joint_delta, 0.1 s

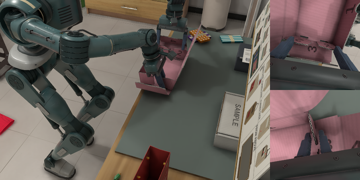R joints 100 27 -111 94 -103 65 -109, 545 -99 39, 35 1 -94, 2 -100 0, 20. L joints 92 32 -91 86 97 -81 -37, 519 110 81, 2 -18 -98, -100 0 -2, 100. Torso joints 301. Base. Camera 754 -1030 851, -25 70 -67, 94 33 0

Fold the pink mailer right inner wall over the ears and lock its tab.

R526505518502530526483500 L492494496490503500495460 B500500500
